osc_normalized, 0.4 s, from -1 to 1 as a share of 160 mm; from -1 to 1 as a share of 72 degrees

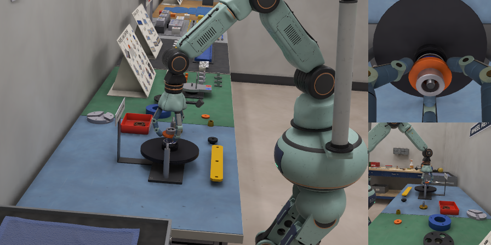R 473 189 975, 1 0 -100, 49 87 1, 50, tips 0 -32 146, 29 17 146, -29 17 146. Base. Camera 353 1841 1648, 4 -93 -36, -100 -7 6

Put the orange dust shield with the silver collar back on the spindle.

[0.000, 0.001, -0.055, 0.000, 0.000, 0.000, 0.50, 0.000, 0.000, 0.000, 0.000, 0.000, 0.000, 0.000, 0.000, 0.000, 0.000, 0.000, 0.000]
